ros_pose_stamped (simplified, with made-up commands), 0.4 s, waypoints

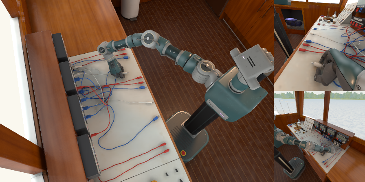R 264 -564 818, -44 30 -85, 52 86 4, 12, tips 18 28 106, 17 66 108, 6 43 74, -10 40 66, -21 39 59. Base. Camera 745 -9 1985, -35 -30 -89, -76 64 8
pose: {position: {x: 0.2642, y: -0.5644, z: 0.8181}, orientation: {x: -0.252, y: -0.927, z: -0.091, w: 0.262}}
gripper: {position: 0.0115}
thumb: {thumb_x: 0.0175, thumb_y: 0.0281, thumb_z: 0.1064}
index: {index_x: 0.0173, index_y: 0.0662, index_z: 0.1078}
middle: {middle_x: 0.0061, middle_y: 0.0430, middle_z: 0.0737}
ring: {ring_x: -0.0097, ring_y: 0.0404, ring_z: 0.0660}
little: {little_x: -0.0210, little_y: 0.0390, little_z: 0.0594}
base: {forward: 0.0000, left: 0.0000, turn_left: 0.000}

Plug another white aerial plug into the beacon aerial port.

pose: {position: {x: 0.2643, y: -0.5639, z: 0.8173}, orientation: {x: -0.245, y: -0.929, z: -0.089, w: 0.263}}
gripper: {position: 0.0057}
thumb: {thumb_x: 0.0175, thumb_y: 0.0326, thumb_z: 0.1064}
index: {index_x: 0.0183, index_y: 0.0612, index_z: 0.1078}
middle: {middle_x: 0.0061, middle_y: 0.0439, middle_z: 0.0732}
ring: {ring_x: -0.0107, ring_y: 0.0404, ring_z: 0.0660}
little: {little_x: -0.0211, little_y: 0.0384, little_z: 0.0594}
base: {forward: 0.0002, left: 0.0000, turn_left: 0.000}
